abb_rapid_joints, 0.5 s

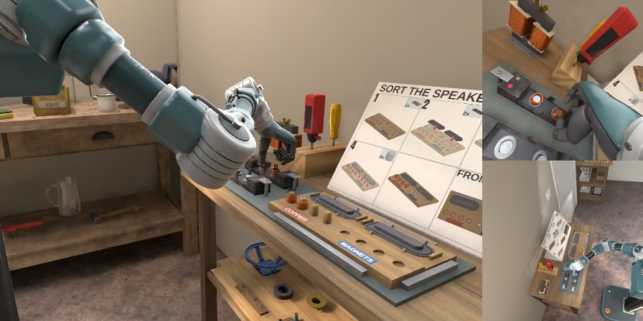R joints 44 28 -58 98 20 -79 56, 585 -43 42, 1 0 -100, 100 0 1, 19, tips 16 23 106, 17 71 108, 7 44 74, -10 40 66, -22 40 59. Torso joints 727. Base. Camera 58 -802 334, 46 84 -28, 88 -48 0
MoveAbsJ [44.3,27.8,-58.2,98.3,20.5,-78.6,55.9], vmax, fine, tool0;
g_MoveTo 19.3;
Set_thumb [16.5,23.2,106.0];
Set_index [16.8,71.1,108.0];
Set_middle [6.7,43.9,74.1];
Set_ring [-9.8,40.3,66.1];
Set_little [-21.7,39.5,59.3];
Set_torso [727.0];
Set_base [0.0,0.0,0.0];

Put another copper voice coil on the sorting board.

MoveAbsJ [43.6,27.7,-58.4,97.4,19.7,-77.2,56.0], vmax, fine, tool0;
g_MoveTo 19.6;
Set_middle [6.7,43.9,73.7];
Set_ring [-9.8,40.6,65.4];
Set_little [-21.6,39.5,59.3];
Set_base [0.0,-0.1,0.0];
